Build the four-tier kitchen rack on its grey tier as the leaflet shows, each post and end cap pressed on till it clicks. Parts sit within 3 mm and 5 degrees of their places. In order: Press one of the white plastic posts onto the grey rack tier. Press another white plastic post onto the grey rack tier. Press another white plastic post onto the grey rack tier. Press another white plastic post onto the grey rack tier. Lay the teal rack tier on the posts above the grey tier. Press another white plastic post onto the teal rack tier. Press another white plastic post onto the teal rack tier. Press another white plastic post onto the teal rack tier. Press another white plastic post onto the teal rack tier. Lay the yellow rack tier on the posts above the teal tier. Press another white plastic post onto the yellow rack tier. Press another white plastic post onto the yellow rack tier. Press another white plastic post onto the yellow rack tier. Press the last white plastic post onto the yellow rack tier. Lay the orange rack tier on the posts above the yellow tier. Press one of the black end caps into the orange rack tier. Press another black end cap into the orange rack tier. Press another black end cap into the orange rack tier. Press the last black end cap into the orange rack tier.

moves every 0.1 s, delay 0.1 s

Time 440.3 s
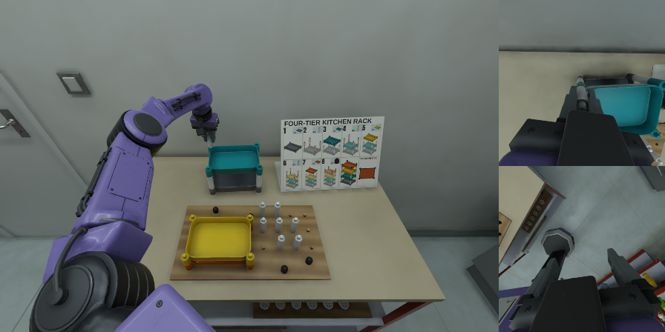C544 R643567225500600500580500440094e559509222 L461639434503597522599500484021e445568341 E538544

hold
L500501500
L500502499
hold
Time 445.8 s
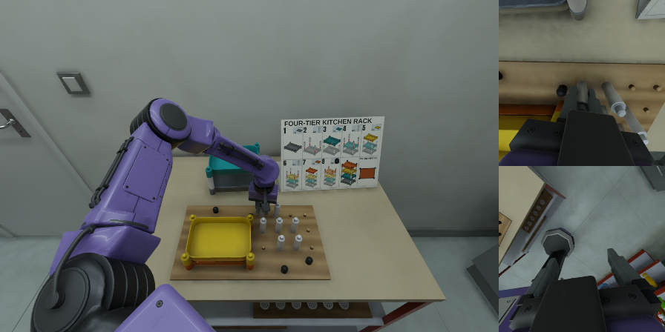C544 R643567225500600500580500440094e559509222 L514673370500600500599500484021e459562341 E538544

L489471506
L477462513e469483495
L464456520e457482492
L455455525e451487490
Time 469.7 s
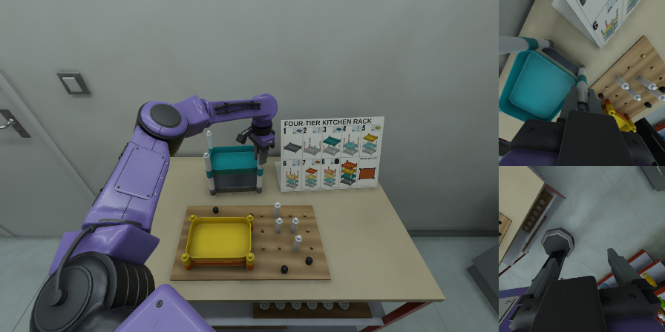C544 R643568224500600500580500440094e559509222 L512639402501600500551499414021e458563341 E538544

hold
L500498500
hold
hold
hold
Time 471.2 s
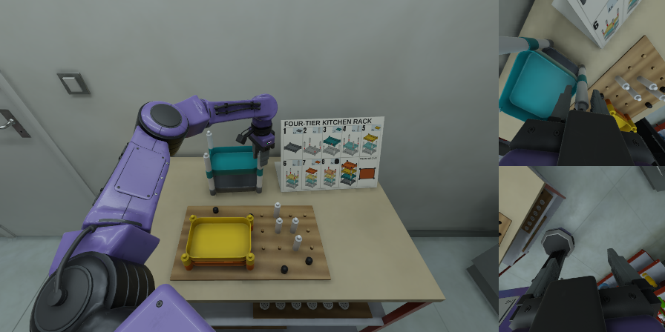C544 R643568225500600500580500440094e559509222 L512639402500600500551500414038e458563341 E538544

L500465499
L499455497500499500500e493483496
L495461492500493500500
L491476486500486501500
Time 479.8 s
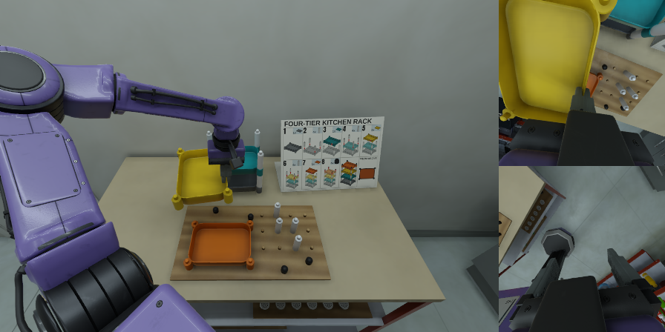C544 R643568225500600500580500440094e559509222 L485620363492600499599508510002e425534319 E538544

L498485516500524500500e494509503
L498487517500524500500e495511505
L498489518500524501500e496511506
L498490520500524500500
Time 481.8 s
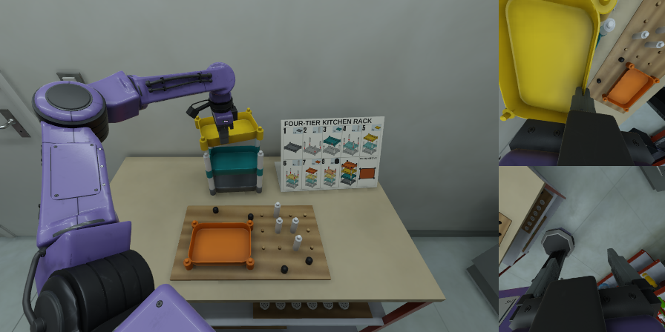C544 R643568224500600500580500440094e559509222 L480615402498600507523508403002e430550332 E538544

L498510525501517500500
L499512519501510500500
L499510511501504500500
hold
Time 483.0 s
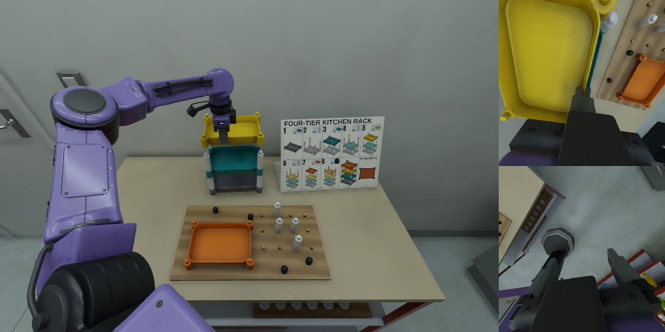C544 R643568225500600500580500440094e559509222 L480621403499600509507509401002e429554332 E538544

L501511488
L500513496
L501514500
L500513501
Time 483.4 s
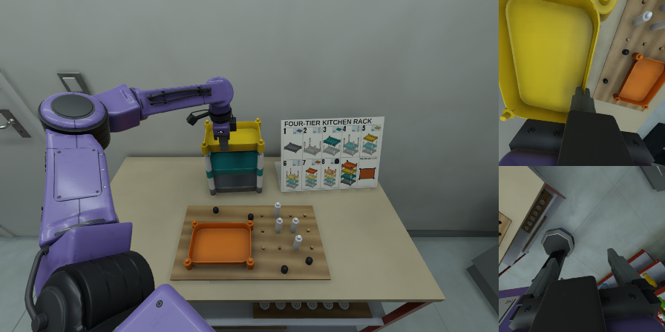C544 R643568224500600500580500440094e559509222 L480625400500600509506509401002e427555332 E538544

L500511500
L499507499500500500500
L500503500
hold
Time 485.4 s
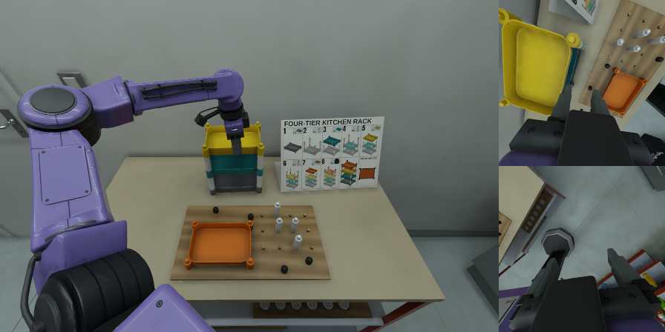C544 R643568225500600500580500440094e559509222 L496616385508599512522510403038e425550329 E538544

L544535456501486490500e505501503
L543536456501486490500e509501505
L543536457501486489500e514500507
L543536457502486489500e520495507
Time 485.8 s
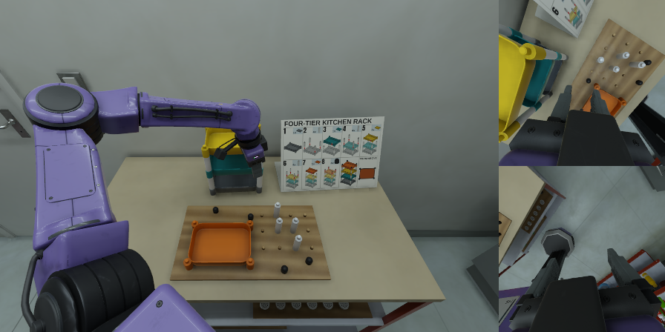C544 R643568225500600500580500440094e559509222 L511627371517597516538509408038e428550330 E538544

L543537457502487489500e528494509
L543537457502487489500e535492509
L544536457501487490500e543495511
L543536458501488490500
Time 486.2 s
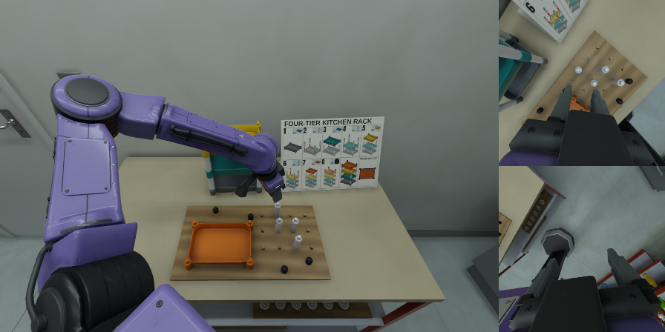C544 R643568225500600500580500440094e559509222 L525639357525594522553506416038e439547333 E538544

L543536457501489491500
L541536458501490491500e556507508
L537531462501492493500e550512507
L528524471500495495500
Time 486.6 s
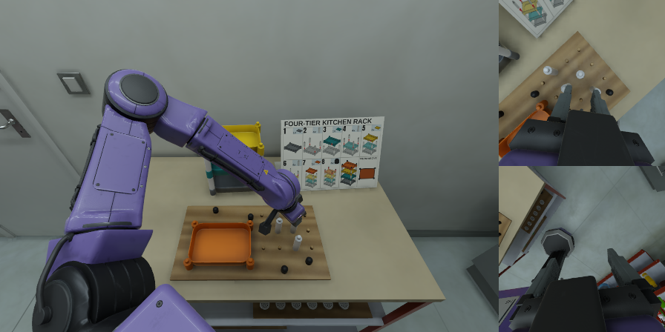C544 R643568225500600500580500440094e559509222 L540652342530591527564501424038e457548337 E538544

L518515481500498497500
L509508490500499498500
L503503496
hold
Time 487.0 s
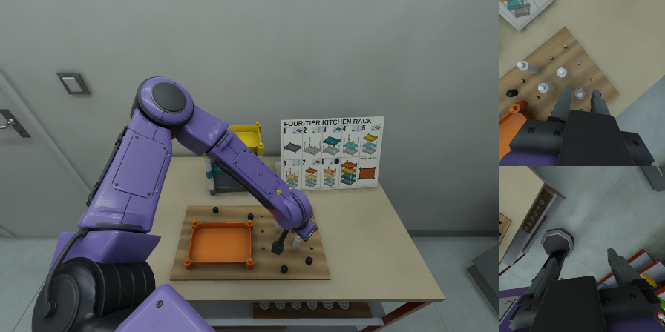C544 R643568225500600500580500440094e559509222 L544655339532591528566500425038e464551337 E538544

hold
hold
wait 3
L500501500
hold
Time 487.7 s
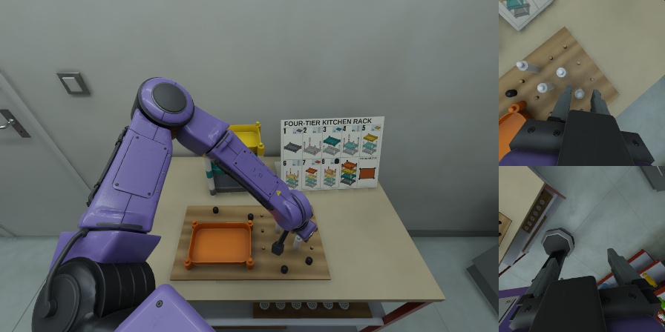C544 R643568225500600500580500440094e559509222 L544655339532591528565500424038e464551337 E538544

hold
hold
L500506500
L499513500
L499524500
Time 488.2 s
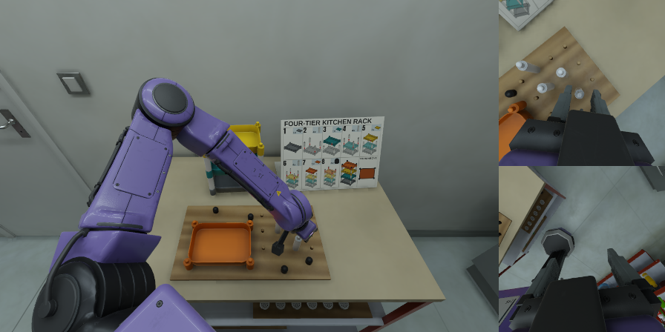C544 R643568225500600500580500440094e559509222 L544656339532591528566500424038e465552338 E538544

L500531501
L500535500
L500534500
L500527500
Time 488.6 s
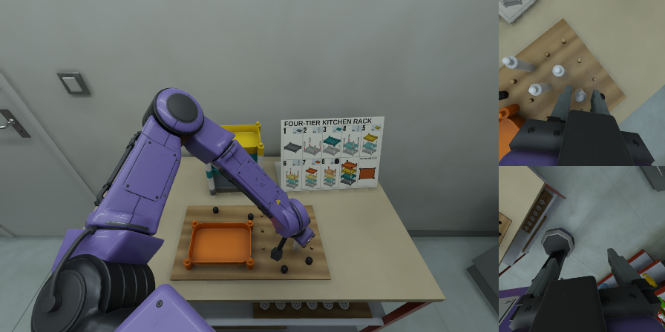C544 R643568224500600500580500440094e559509222 L544666339532591528566500424038e468559339 E538544

L500520500
L500511499
hold
hold
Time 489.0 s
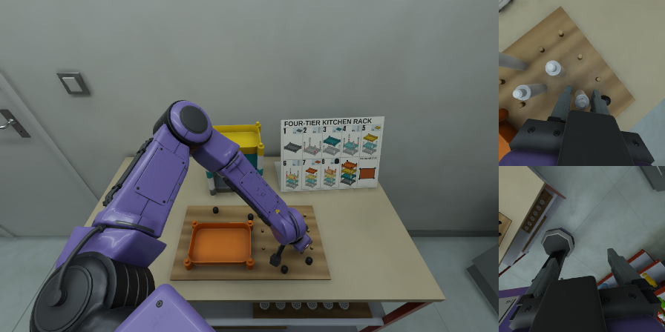C544 R643568225500600500580500440094e559509222 L544673339532591528565500424038e470563340 E538544

L500500500500500500462
hold
hold
hold
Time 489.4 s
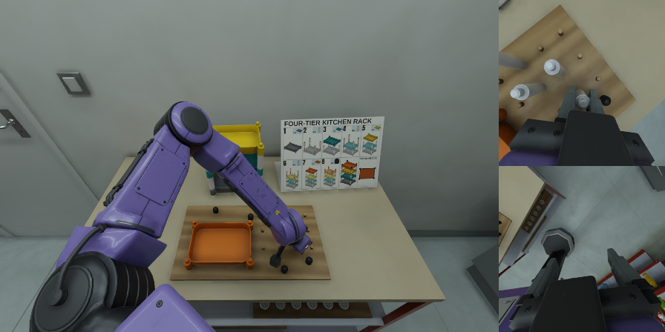C544 R643568225500600500580500440094e559509222 L544673339532591528566500424024e470563340 E538544

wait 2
L500493500
L500484501
L500468501
L499454501e483469494
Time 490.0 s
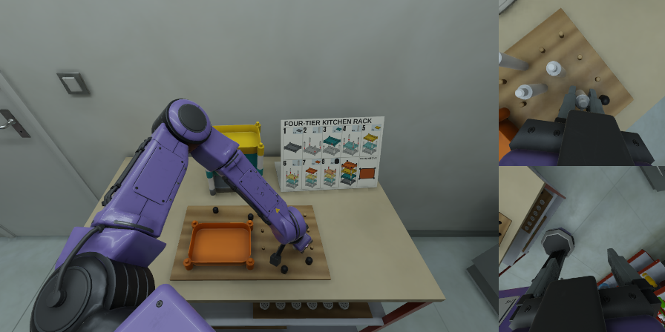C544 R643568224500600500580500440094e559509222 L544669339532591528566500424024e469560339 E538544

L497442503
L492437508
L484439518
L476445529e448477489
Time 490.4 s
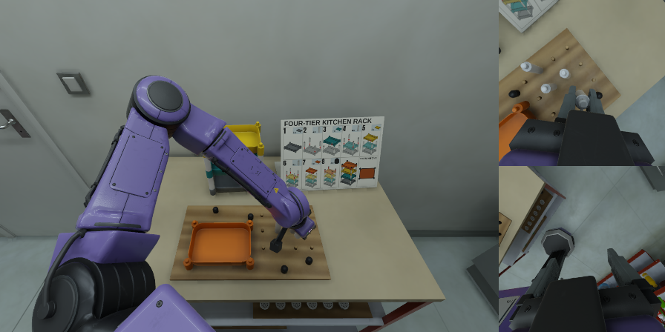C544 R643568225500600500580500440094e559509222 L542648342532590528565500424024e459546336 E538544

L468454538
L463461544
L460467548
L459468549e445513489
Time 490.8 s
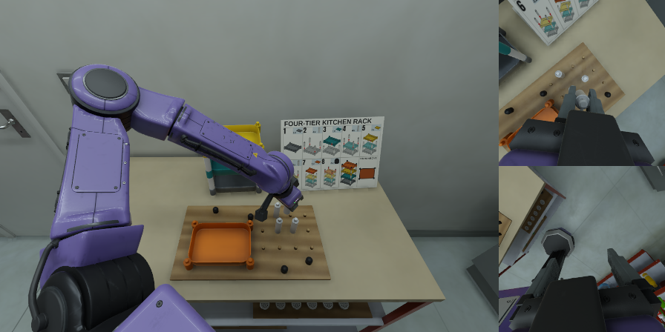C544 R643568224500600500580500440094e559509222 L530634355533590528565500424024e439544332 E538544

L459469549e448517488
L459469548e455520488
L459469549e462519488
L459469550e469517489
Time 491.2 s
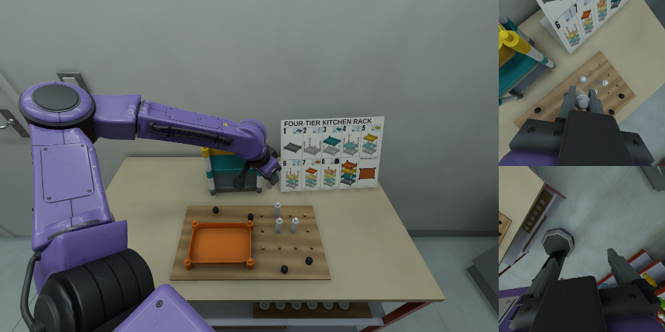C544 R643568225500600500580500440094e559509222 L515622373532590528565500424024e423551328 E538544

L458469550e476516491
L458469550e482513493
L458469549e487511495
L459469549
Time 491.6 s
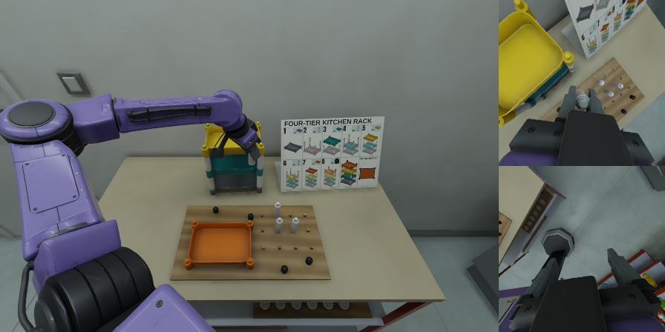C544 R643568225500600500580500440094e559509222 L502613387532591527565500424024e415556325 E538544

L459469549
L459469549
L459468549
L459469549
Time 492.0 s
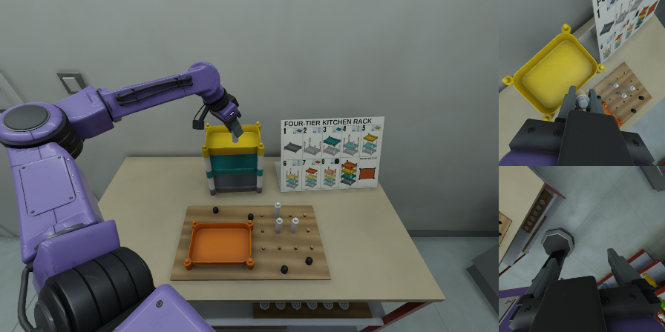C544 R643568225500600500580500440094e559509222 L488602404532591527565499424024e416555325 E538544

L458470550
L458473550
L457480551
L458490551
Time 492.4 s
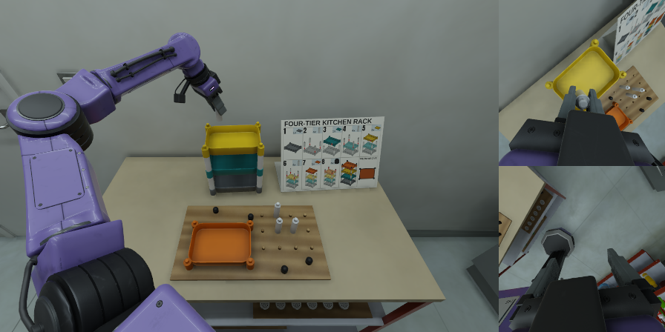C544 R643568225500600500580500440094e559509222 L474593420532591527565499424024e424551329 E538544

L463511545
L472529536
L483537522
L491533511
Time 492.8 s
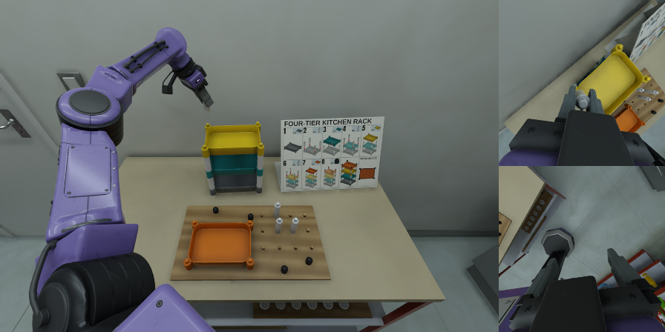C544 R643568224500600500580500440094e559509222 L463601433532591527565500424024e434556335 E538544

L496520503
hold
hold
hold
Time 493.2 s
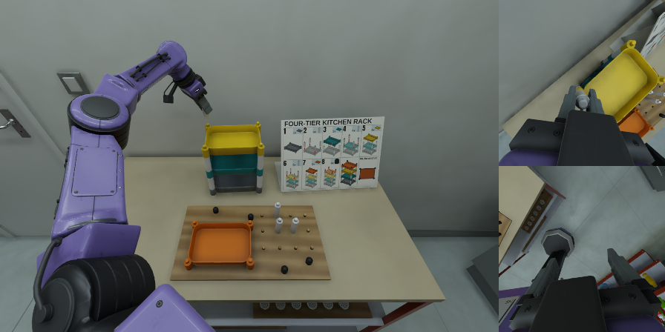C544 R643568225500600500580500440094e559509222 L462604434532591528566500424024e434557336 E538544

hold
L500507499500500499500
L500513498500500498500
L500517498
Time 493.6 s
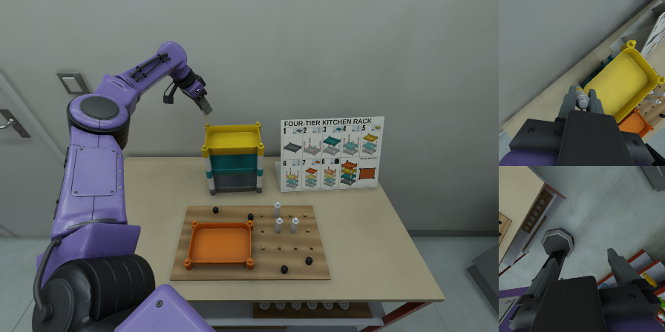C544 R643568224500600500580500440094e559509222 L462606434532590528566500425024e433558335 E538544

L500518498
L500517499
L500516500e497509502
L500514501
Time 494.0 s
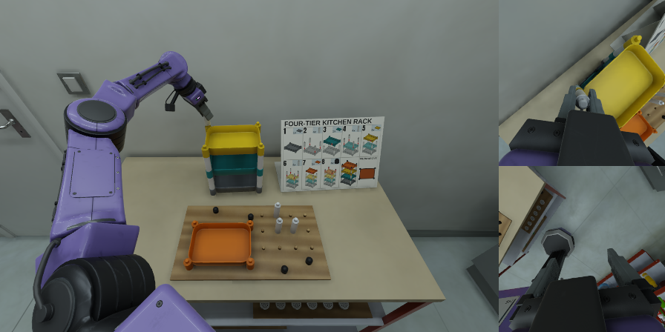C544 R643568224500600500580500440094e559509222 L462612433533590528566499424024e431560335 E538544

L501512502
L500510501
hold
hold
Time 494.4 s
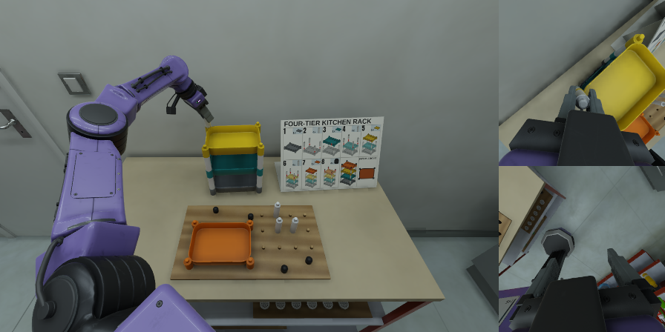C544 R643568225500600500580500440094e559509223 L462613435534590529566499425024e431561337 E538544

hold
hold
L499503500
L499499499
L499498499
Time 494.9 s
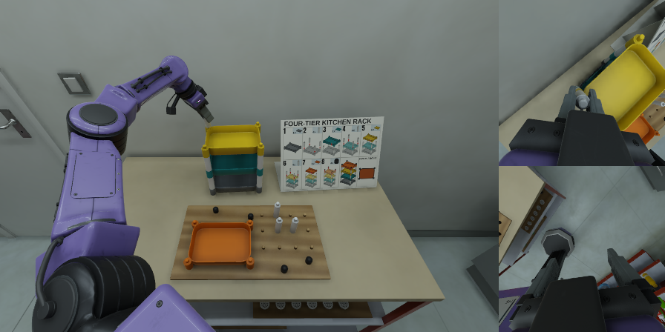C544 R643568225500600500580500440094e559509223 L462613434534590528566499425024e431561336 E538544

hold
L499497499
hold
hold
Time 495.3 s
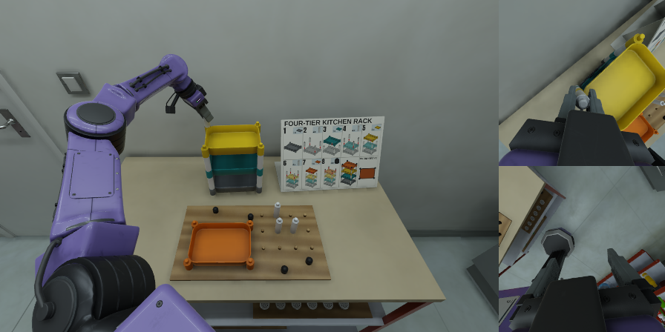C544 R643568224500600500580500440094e559509222 L462613433533590528566499425024e431560335 E538544

hold
hold
L500502500
L500503499
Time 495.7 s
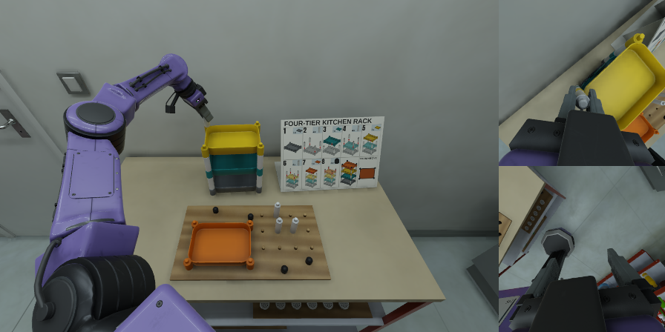C544 R643568224500600500580500440094e559509222 L462612433533590528566499425024e431560335 E538544

hold
L500501500500500500514
hold
hold
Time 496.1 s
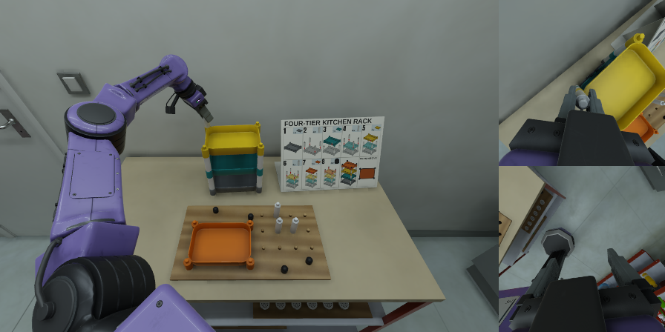C544 R643568225500600500580500440094e559509222 L462613433533590527566498425038e431561335 E538544

hold
L500498500
L500491500
L500480500
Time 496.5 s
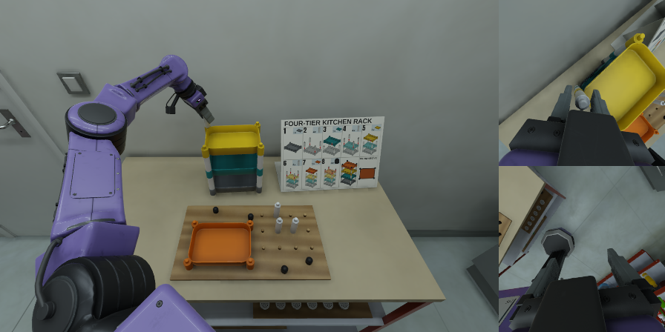C544 R643568225500600500580500440094e559509222 L462613433533590527566499425038e431561335 E538544

L500462499
L502447498
L507438492
L514439484501500499500
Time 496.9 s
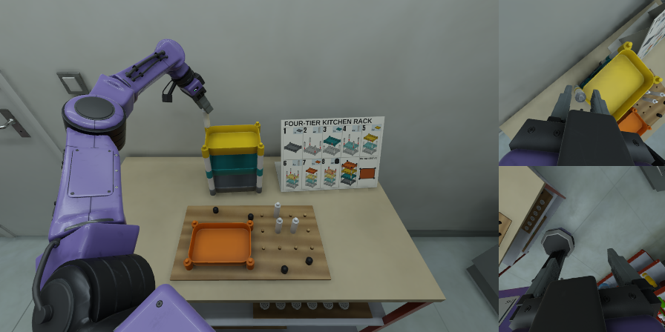C544 R643568224500600500580500440094e559509222 L463597433533590528566499425038e433555335 E538544

L525458470
L535481458502500498500e459492478
L541506450e455505478
L543521449502501498500
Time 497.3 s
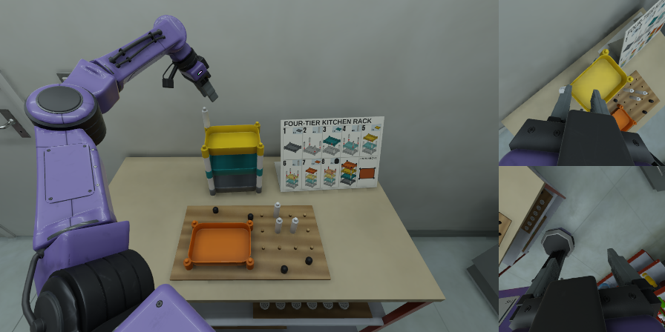C544 R643568225500600500580500440094e559509222 L473587421535589530566500425038e422551328 E538544

L542532450501501498500
L542537452501501497500
L542539452501501497500
L541539452502501497500e484525495
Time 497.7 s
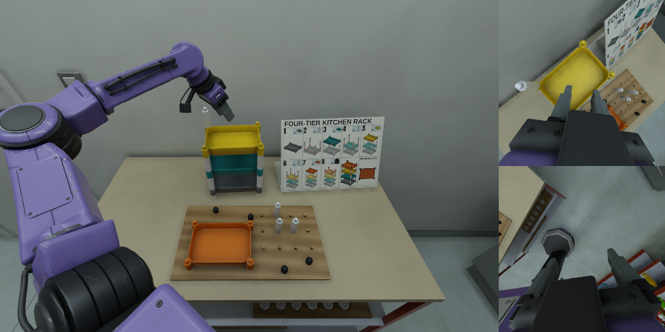C544 R643568224500600500580500440094e559509222 L487599405537587532566500425038e413558324 E538544

L540538452502500497500e489525498
L539538453502500497500e494520500
L539538454502500497500e498511501
L540538454e504502504
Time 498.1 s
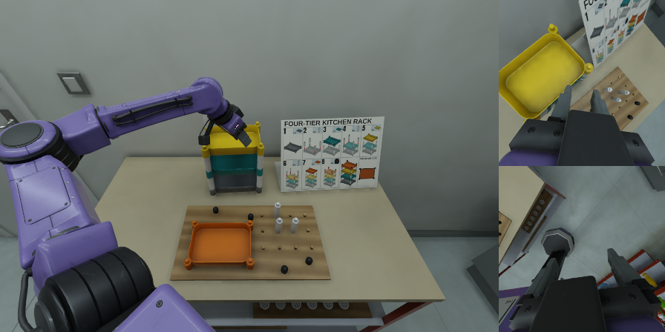C544 R643568225500600500580500440094e559509222 L501612390539585534566500425038e410564323 E538544

L540538453502501497500e509495506
L540538453e514489509
L538540453502501497500
L537541455502500498500
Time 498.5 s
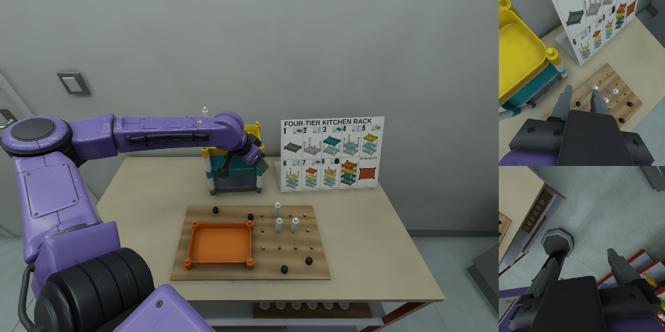C544 R643568225500600500580500440094e559509222 L516626372542583536565500424038e415561326 E538544

L535545457502500498500
L534548460501500498500
L530553465501501498500
L525554471501501498500
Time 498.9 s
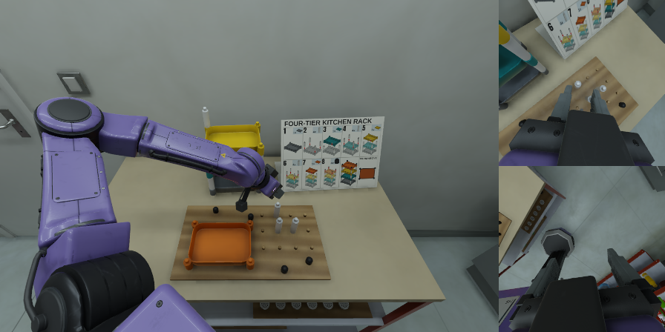C544 R643568225500600500580500440094e559509222 L527643359543582538566501424038e428556333 E538544

L516548481
L509536489
L503521496
hold
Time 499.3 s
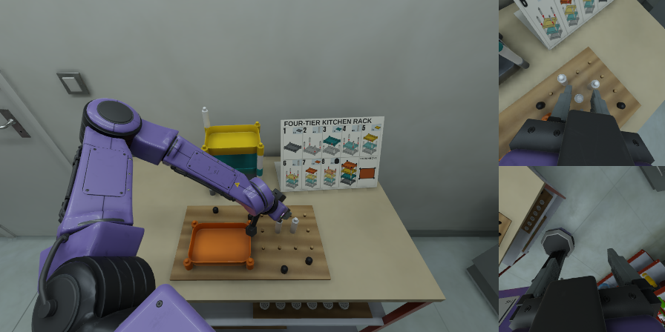C544 R643568224500600500580500440094e559509222 L531654355544581538565500424038e437561338 E538544

hold
hold
L500506501
L500513501
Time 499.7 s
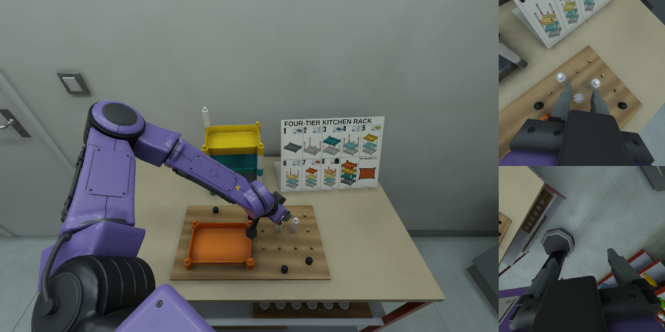C544 R643568225500600500580500440094e559509222 L530655355544581538565500424038e438562338 E538544

L500525501
L500532501
L500536500
L500534500500500499500
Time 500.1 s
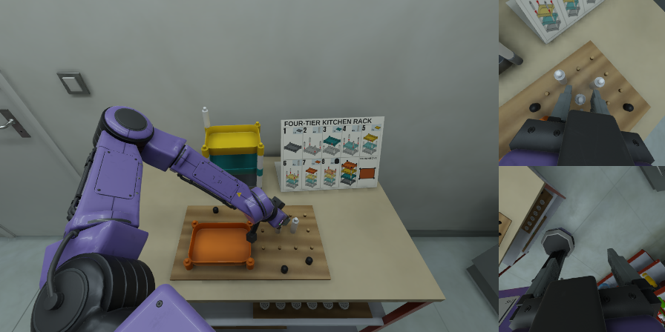C544 R643568225500600500580500440094e559509222 L531664356544581538565500424038e441567340 E538544

L500527500
L499519500
L500511499
hold
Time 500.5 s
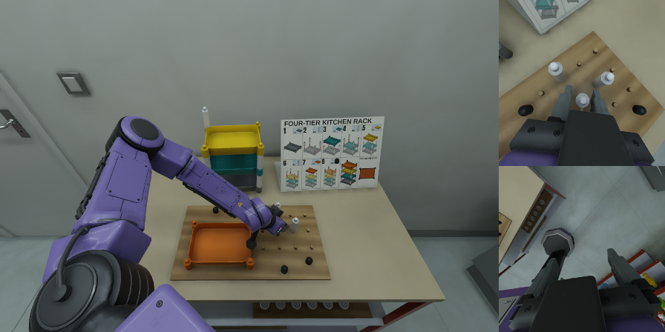C544 R643568225500600500580500440094e559509222 L530672356545581538565500424038e443572341 E538544

hold
L500500500500500500462
hold
hold
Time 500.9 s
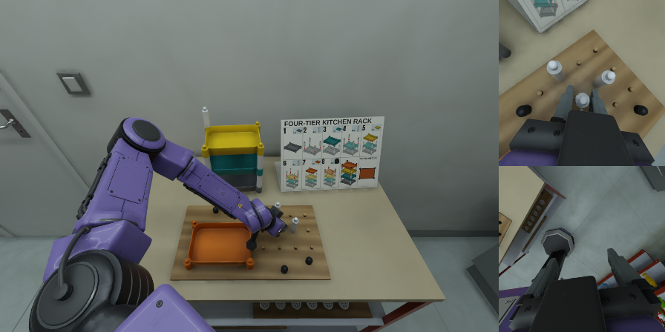C544 R643568225500600500580500440094e559509222 L531673356545581538565500424025e443572341 E538544

hold
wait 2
L500493500
L500485500
L500470500
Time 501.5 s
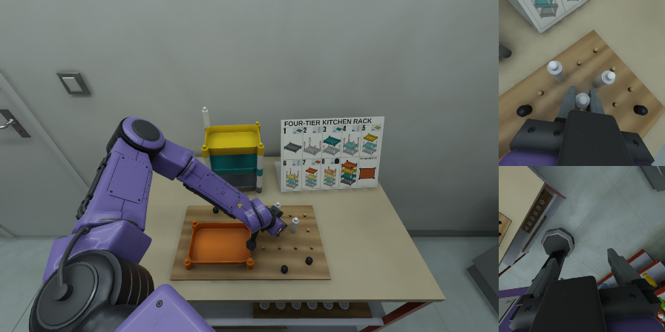C544 R643568224500600500580500440094e559509222 L531671356545581538565500424025e443571341 E538544

L500457500
L500444500
L500437500
L500433502
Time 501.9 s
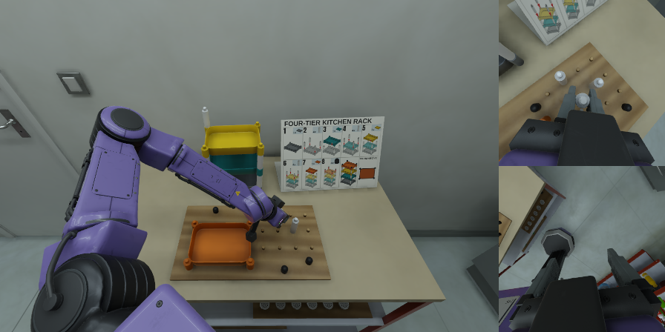C544 R643568225500600500580500440094e559509222 L530654356545581538565500424025e437562338 E538544

L499432505e476471484
L498432511e476476483
L496434518e476481483
L494438526e479486485
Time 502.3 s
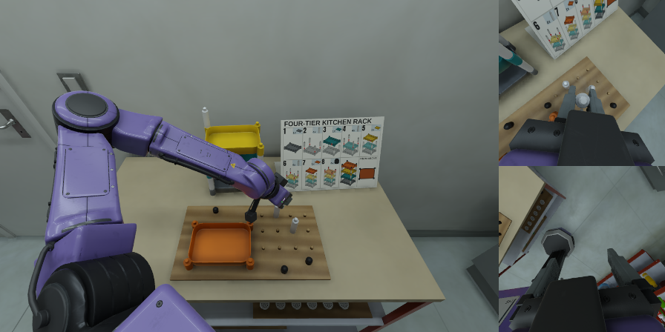C544 R643568225500600500580500440094e559509222 L530631359545581538565500424025e428553332 E538544

L493441534e483490487
L492447542e487494491
L490453549e492497494
L488460555e497499498
